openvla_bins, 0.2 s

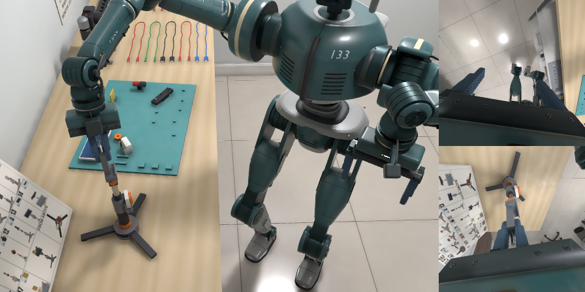R -273 23 975, 7 85 52, 96 -20 19, 13. L 313 78 838, 0 70 71, -85 -38 37, 110. Base. Camera 1025, 0 -70 -71

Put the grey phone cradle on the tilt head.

128 131 131 128 128 128 1 128 128 128 128 128 128 255 128 128 128
